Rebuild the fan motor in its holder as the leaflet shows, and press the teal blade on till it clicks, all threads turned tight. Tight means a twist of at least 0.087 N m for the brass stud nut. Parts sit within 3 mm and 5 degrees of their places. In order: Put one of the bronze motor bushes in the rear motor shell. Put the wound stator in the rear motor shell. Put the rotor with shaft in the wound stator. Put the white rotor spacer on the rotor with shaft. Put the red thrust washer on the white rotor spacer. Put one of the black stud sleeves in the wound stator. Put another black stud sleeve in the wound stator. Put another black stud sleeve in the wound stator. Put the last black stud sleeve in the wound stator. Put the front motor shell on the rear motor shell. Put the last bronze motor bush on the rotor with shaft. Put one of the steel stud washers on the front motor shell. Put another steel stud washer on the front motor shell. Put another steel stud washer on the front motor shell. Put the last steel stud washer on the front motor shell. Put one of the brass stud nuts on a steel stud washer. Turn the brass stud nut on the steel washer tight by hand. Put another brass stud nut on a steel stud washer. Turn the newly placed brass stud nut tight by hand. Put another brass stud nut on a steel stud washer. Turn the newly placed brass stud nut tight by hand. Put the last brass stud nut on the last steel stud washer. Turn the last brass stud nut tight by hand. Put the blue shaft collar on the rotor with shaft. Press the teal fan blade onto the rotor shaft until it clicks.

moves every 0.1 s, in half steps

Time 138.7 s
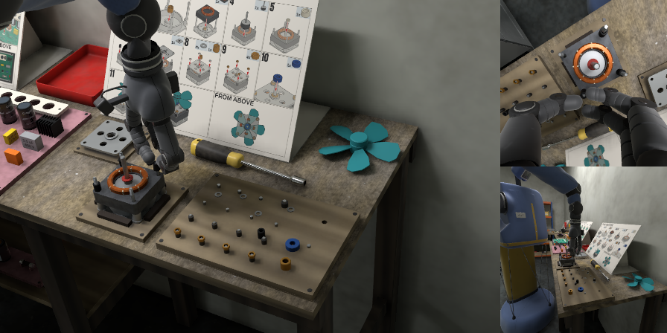C539 R452678483500600500450500587001t500486659i515512661m485508659e437553383

hold
R497498501
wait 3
R497502501
R497506501
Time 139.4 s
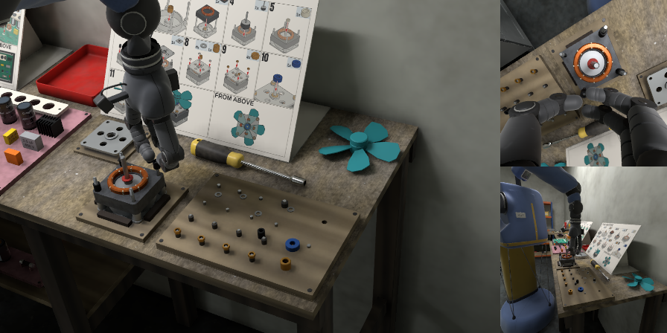C539 R452678483500600500450500587001t500486659i515512661m485508659e437553383

R499508502
R499506502
R497506501
R497506501
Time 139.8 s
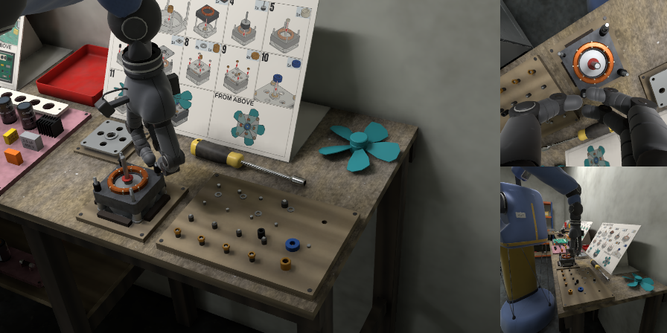C539 R452680483500600500450500587001t500486659i515512661m485508659e438554383

R497506501
R499506502
R499506502
R497506501
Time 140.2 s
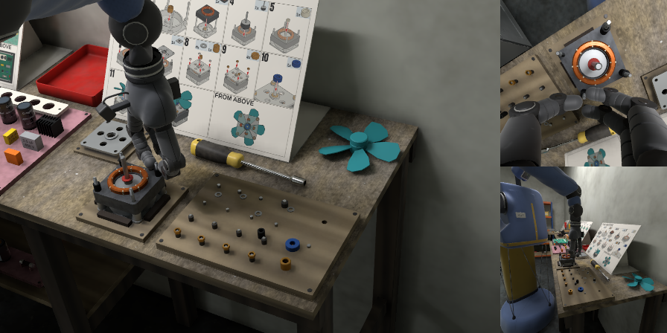C539 R453682483500600500450500587001t500486659i515512661m485508659e438555384

R497504501
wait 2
Rt500502499
R497498501t500501500i500498499
Rt500499500i500500501
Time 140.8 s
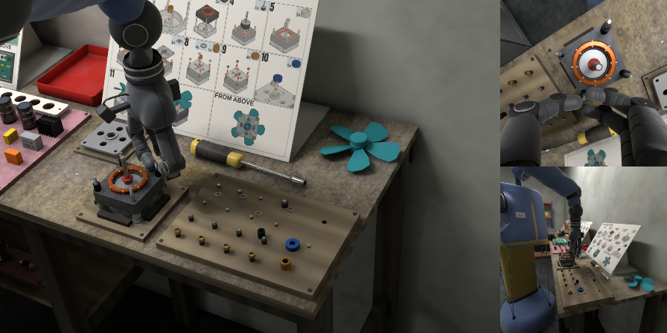C539 R452682483500600500450500587001t500486659i515512661m485508659e439556384

R499498502t500498500i500502500m500502500
Rt500497500i500503500m500504500
Rt500496500i500505500m500505500
hold
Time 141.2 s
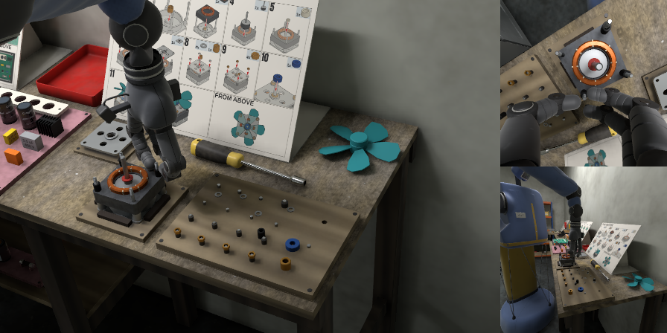C539 R453682483500600500450500587007t500483659i515515661m485511659e439556384

Ri500502500m500505501
hold
R497494501
R497480501
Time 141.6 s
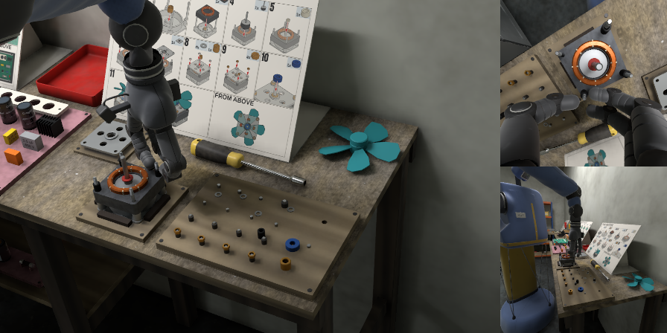C539 R452682483500600500450500587012t500482659i515517661m485515660e439556383

R499464502m500501500
R504456497e488474493
R514458492t500499500i500501499m500502500
R533474477500496500500
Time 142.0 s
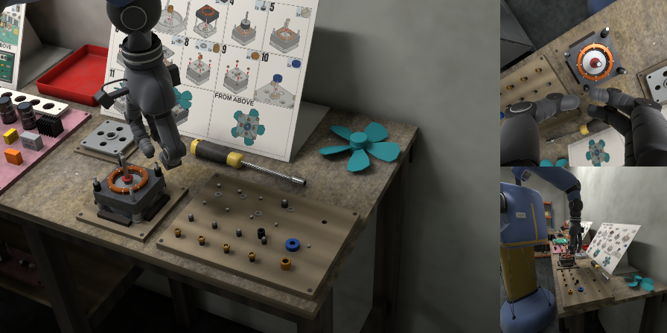C539 R453675482500600500450500587013t500481659i515517661m485516660e436550382

R552490462500494500500
R570506447499492502500
R581514439500492500500e498512470
R584516438500492500500e499512472
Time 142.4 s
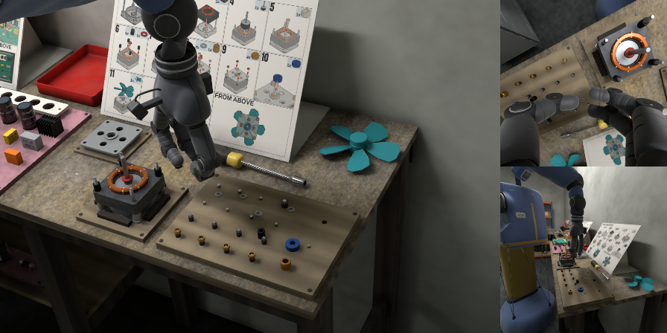C539 R466674473499600500446500584014t500481659i515518660m485518660e435551375

R584514438498492499500e499514477
R577516442499492497500e501516482
R568514450499492497500
R557512458499494497500
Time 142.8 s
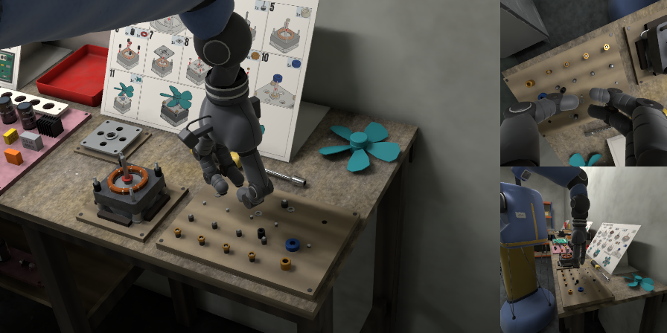C539 R486678459499600500440499580014t500481659i515518660m485518660e435554370

R545514468499494497500
R530518478
R518518487
R508516493
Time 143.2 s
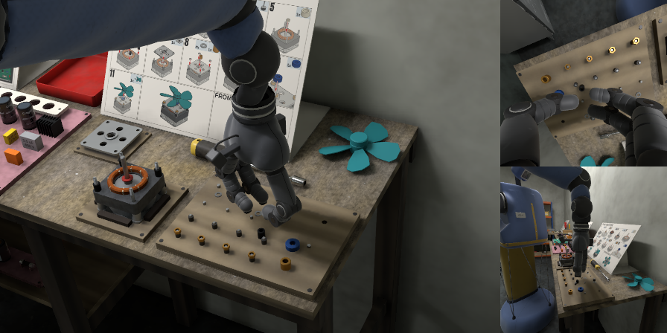C539 R494683453500600500438500578014t500481659i515518660m485518660e436557369

R501512498500498500500
R499508502
R499504502
R497502501
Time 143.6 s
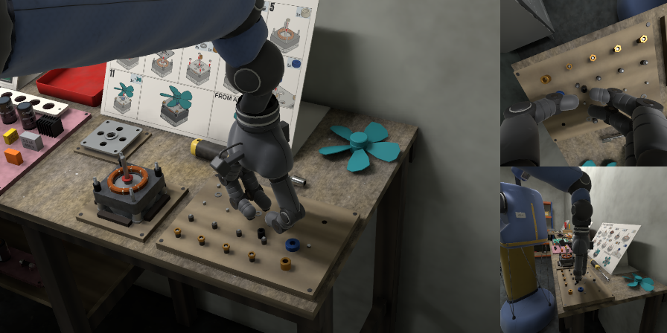C539 R495685453499600500437499578014t500481659i515518660m485518660e436559369

R497502501
hold
hold
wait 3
R497508501
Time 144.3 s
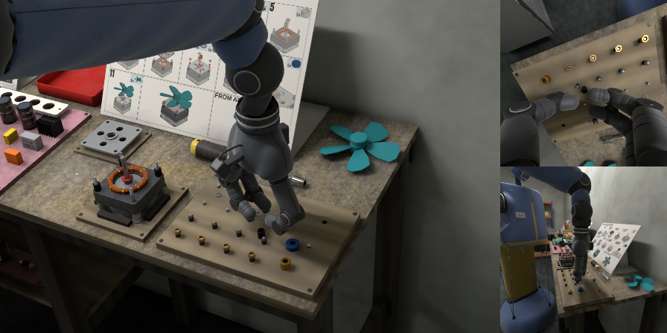C539 R494686453500600500437500578014t500481659i515518660m485518660e437559369

R497516501
R499518502
R499512502
R496508503
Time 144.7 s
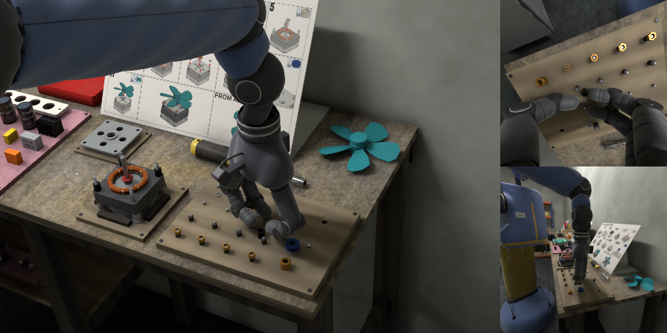C539 R495690453499600500437500578014t500481659i515518660m485518660e437561370

R496504503
Re502500505
R499500502
Rt500506500i500495500m500495500
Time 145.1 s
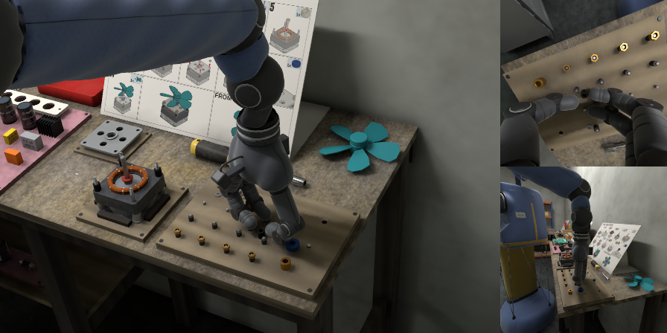C539 R494691453500600500437500578014t500481659i515518660m485518660e438561370

hold
Rm500495500
Rt500504500i500495500m500495500
Rt500503500i500495500m500495500
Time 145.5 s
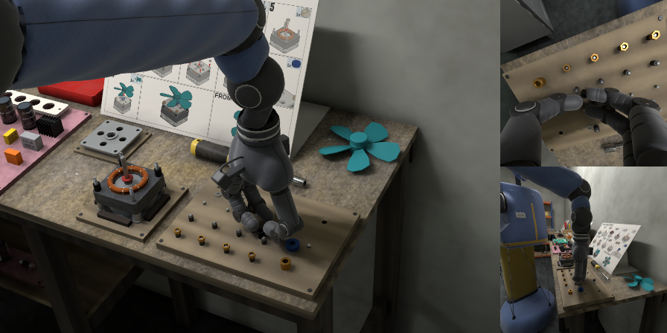C539 R494691453500600500437500578003t500487659i515513660m485512660e438561370

Rt500499500i500501500m500495500
Rt500501499i500499499m500500499
Rt500502498i500498498m500500499
Rt500504498i500496499m500500499
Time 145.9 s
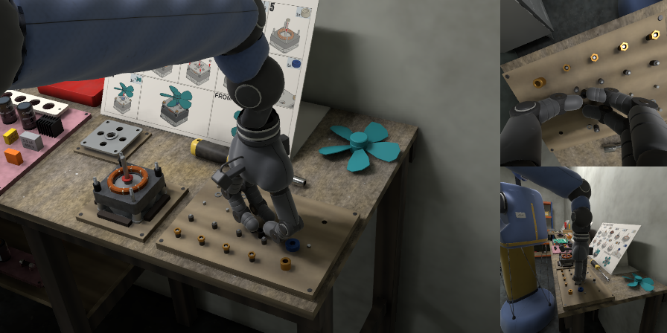C539 R494691453500600500437500578002t500487659i515513660m485509659e438561370

Rt500503498
hold
Ri500496498
hold
